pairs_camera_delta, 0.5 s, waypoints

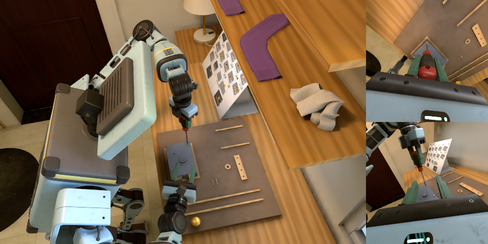R 8 166 1084, 20 -74 65, 98 11 -18, 46. L 8 1 1209, 8 62 78, 68 54 -50, 33. Base. Camera 1152, -7 -63 -78

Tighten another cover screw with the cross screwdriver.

R: position x=+0 y=+0 z=+0 rotation rx=+0.0 ry=+0.3 rz=-0.3 | L: position x=-1 y=+1 z=+3 rotation rx=+4.8 ry=+36.7 rz=+45.8 grip=-13 | base forward=+0 left=+0 turn_left=+0.0
